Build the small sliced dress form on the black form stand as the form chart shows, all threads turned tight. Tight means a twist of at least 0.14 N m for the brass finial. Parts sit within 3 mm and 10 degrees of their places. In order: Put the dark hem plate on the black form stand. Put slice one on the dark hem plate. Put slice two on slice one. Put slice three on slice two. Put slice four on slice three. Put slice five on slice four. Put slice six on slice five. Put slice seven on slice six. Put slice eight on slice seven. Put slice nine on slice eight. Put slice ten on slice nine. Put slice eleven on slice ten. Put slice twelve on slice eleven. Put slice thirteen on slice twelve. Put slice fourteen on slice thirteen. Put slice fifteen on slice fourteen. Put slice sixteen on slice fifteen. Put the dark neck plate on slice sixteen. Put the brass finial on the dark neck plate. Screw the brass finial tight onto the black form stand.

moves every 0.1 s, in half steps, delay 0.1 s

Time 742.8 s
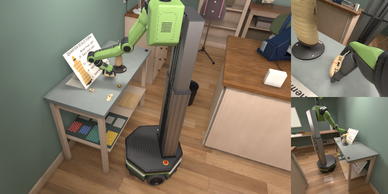C539 R443745618504596529599500488059t515495625i515594626m507544563r490542556e480671602

R462464532514510525500
R456458541517512528500
R460456547520514531500
R464456548520516531500
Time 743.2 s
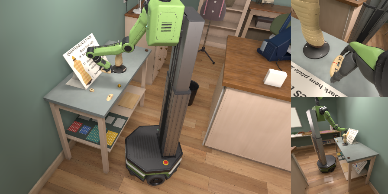C539 R434737625490591539596519482059t515495625i515594626m507544563r490542556e482672607

R475458548520516531500
R479458550520518531500
R484462552521518530500
R484464552519518529500
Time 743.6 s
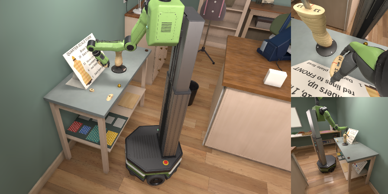C539 R428728636476581554587543475059t515495625i515594626m507544563r490542556e487672614

R490466552519518529500
R493466551518518531500
R497468552518518531500
R497470552518518531500
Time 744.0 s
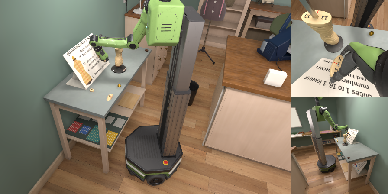C539 R425721647468567567572564471059t515495625i515594626m507544563r490542556e492672621

R499472553518520531500
R501474554516520532500
R502474555516518532500
R504476555516518532500
